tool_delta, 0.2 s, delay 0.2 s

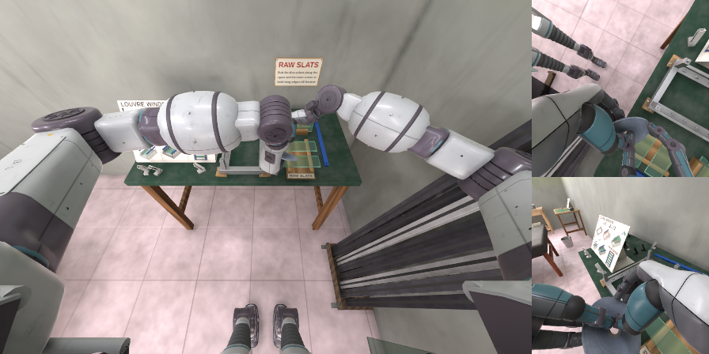R 41 498 499, -34 83 -44, -67 12 74, 31, tips 20 33 153, 33 81 154, 9 86 155. L 50 487 443, 37 63 69, 28 -78 56, 15, tips 22 -39 153, 34 -75 154, 9 -75 154. Base. Head 0 54. Camera 725, 0 81 58, 100 0 0

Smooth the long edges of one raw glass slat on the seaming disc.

R500500499500500500486t503524493i499492498m499487495 L500500500500500500490t499496500i500506500m500506500 B500500500
